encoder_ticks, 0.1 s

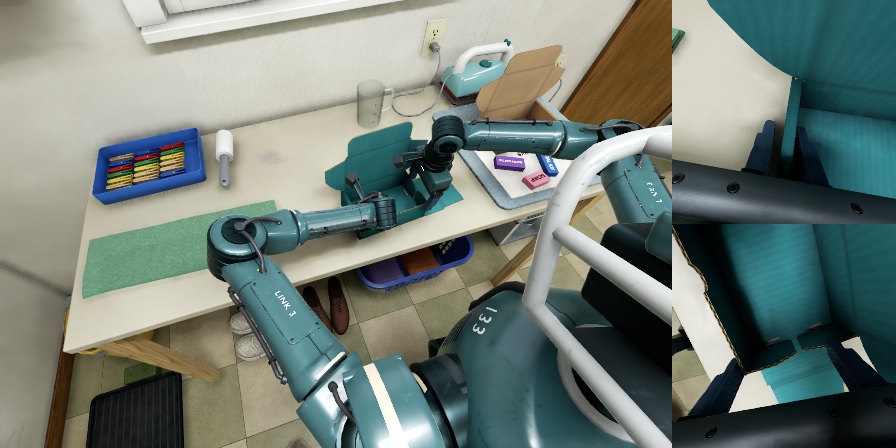R joints 92 30 -93 94 86 -84 -24, 497 -100 66, 12 1 -99, 99 -1 12, 91. L joints 94 25 -113 107 47 -77 95, 522 95 23, 62 13 -77, 4 -99 -14, 21. Torso joints 361. Base. Camera 74 258 705, 52 -15 -84, -31 -95 -2
3092,2384,986,3120,3024,1092,1772,91,3123,2328,764,3271,2584,1176,3125,21,361,0,0,2048

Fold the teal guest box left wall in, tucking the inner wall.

3086,2379,983,3103,3034,1087,1761,90,3108,2296,738,3246,2561,1143,3135,20,360,0,0,2048
